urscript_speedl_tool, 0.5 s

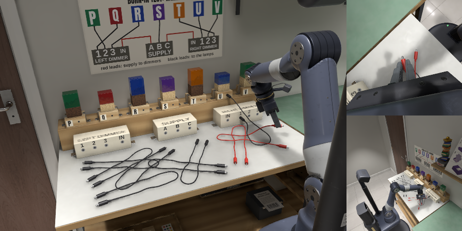R 387 534 1007, 42 91 -6, -13 0 -99, 11. Base. Camera 621, -2 43 90, 100 5 0

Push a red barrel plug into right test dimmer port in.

speedl(in_tool([-0.060, -0.029, -0.117, 0.53, 0.01, -1.15]), a=5)
rq_move(255)
set_base([0.000, 0.000, 0.000])
